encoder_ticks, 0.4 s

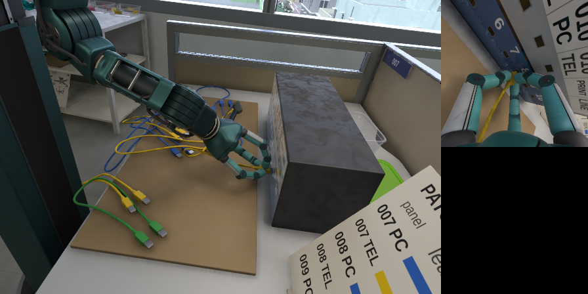R joints 21 -6 84 47 -67 9, 485 -38 55, 83 -4 -56, 24 -88 42, 7, tips 0 -16 150, 7 4 147, -11 6 149. Torso joints 762. Base. Camera 394 -535 442, -2 82 -57, 100 7 7
2292,1982,2998,2580,1288,2145,7,0,-16,150,7,4,147,-11,6,149,762,0,0,2048

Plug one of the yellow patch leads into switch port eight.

2288,1999,2971,2578,1291,2149,20,0,10,133,-20,-11,125,19,-13,122,762,0,0,2048
